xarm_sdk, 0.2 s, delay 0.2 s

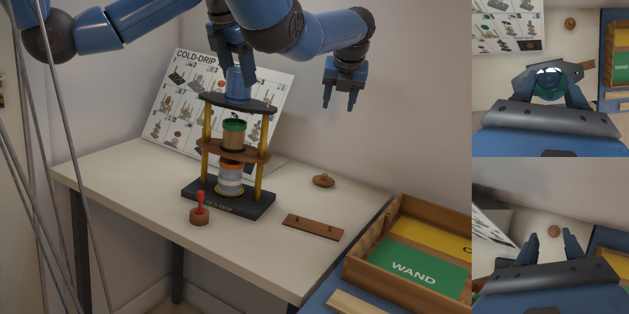R 743 -199 233, 43 20 -88, 41 -91 0, 48. L 516 -55 304, 36 -9 -93, -23 -97 0, 57. Base. Camera -289 -592 540, 76 50 -40, 58 -81 8
right.set_servo_cartesian([742.8, -199.4, 232.5, -179.8, -27.9, 24.2])
right.set_gripper_position(433)
left.set_servo_cartesian([516.0, -54.7, 303.6, 180.0, -22.0, -13.2])
left.set_gripper_position(513)
base.move(0.0, 0.0, 0.0)

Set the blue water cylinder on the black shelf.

right.set_servo_cartesian([742.7, -199.3, 232.7, -179.8, -27.9, 24.2])
left.set_servo_cartesian([516.1, -54.9, 299.8, 180.0, -22.1, -13.2])
left.set_gripper_position(674)
